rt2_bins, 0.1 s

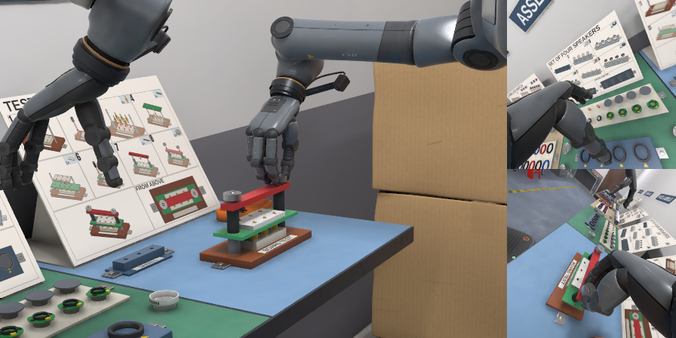R 445 -518 115, 0 0 -100, 42 91 0, 22, tips 16 22 123, 25 61 125, 6 59 125, -13 40 66. L 606 -30 216, 0 0 -100, -100 1 0, 96, tips 17 13 122, 29 -106 123, 6 -107 125, -18 -107 121. Camera 181 862 419, 21 -96 -20, -98 -21 -3

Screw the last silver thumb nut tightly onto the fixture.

0 128 128 128 128 128 108 243 128 132 126 128 126 127 128 126 127 128 128 127 128 128 128 128 128 128 0 128 128 128 128 128 128 128 128 128 128 128 128
